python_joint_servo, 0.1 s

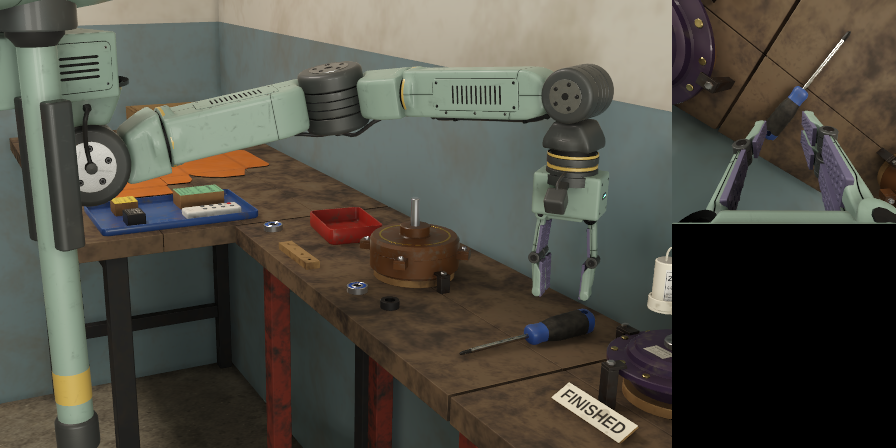R joints 22 101 90 63 81 95 79, 602 -523 878, 0 0 -100, -27 96 0, 44. Torso joints 603. Base. Camera -400 -1068 1282, 69 66 -28, 69 -72 0
arm.servo_j([0.393, 1.757, 1.571, 1.095, 1.408, 1.654, 1.378])
arm.gripper.move(0.044)
torso.move(0.603)
base.move(0.000, 0.000, 0.000)

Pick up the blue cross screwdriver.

arm.servo_j([0.392, 1.760, 1.584, 1.098, 1.399, 1.645, 1.085])
